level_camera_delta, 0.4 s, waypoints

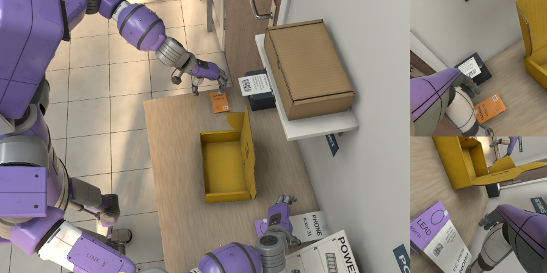R 222 1124 339, 61 78 12, -19 0 98, 96, tips 15 -9 124, 21 103 125, 4 103 125, -13 104 122. L -5 1126 791, 4 100 -5, -98 3 -18, 71, tips 15 -4 124, 21 -90 126, 4 -90 125, -12 -90 121. Base. Camera 1214, -1 88 48, 100 2 0

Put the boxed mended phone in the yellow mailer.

R502502501500500500500t500500501i499500500m500500500r500500500 L502502501500500501501t500500500i500500500m500500500r500500500 B538500501
